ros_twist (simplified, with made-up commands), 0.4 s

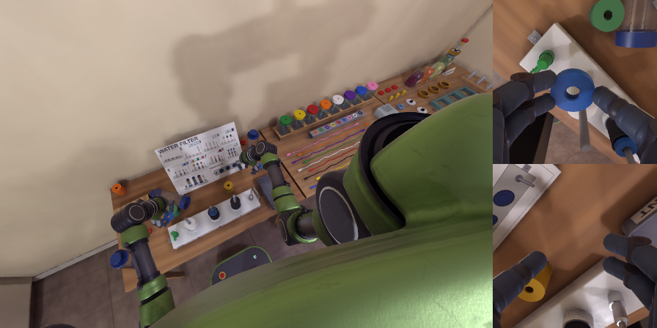R 521 -251 121, 5 4 -100, -64 -76 -7, 50, tips 0 -34 145, 12 33 146, -12 33 146. L 434 175 201, 1 1 -100, 64 -77 0, 31, tips 0 24 145, 12 -24 146, -12 -24 146. Base. Camera 93 -31 1010, 45 -23 -86, -45 -89 0

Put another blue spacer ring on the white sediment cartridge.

right_twist: {linear: {x: 0.066, y: -0.182, z: -0.100}, angular: {x: -0.01, y: 0.08, z: -0.54}}
right_gripper: {position: 0.050}
right_thumb: {thumb_x: 0.000, thumb_y: 0.000, thumb_z: 0.000}
right_index: {index_x: 0.000, index_y: 0.000, index_z: 0.000}
right_middle: {middle_x: 0.000, middle_y: 0.000, middle_z: 0.000}
left_twist: {linear: {x: -0.076, y: -0.106, z: 0.014}, angular: {x: 0.00, y: -0.01, z: -0.44}}
left_gripper: {position: 0.016}
left_thumb: {thumb_x: 0.000, thumb_y: 0.000, thumb_z: 0.000}
left_index: {index_x: 0.000, index_y: 0.000, index_z: 0.000}
left_middle: {middle_x: 0.000, middle_y: 0.000, middle_z: 0.000}
cmd_vel: {linear: {x: 0.000, y: 0.000}, angular: {z: 0.000}}
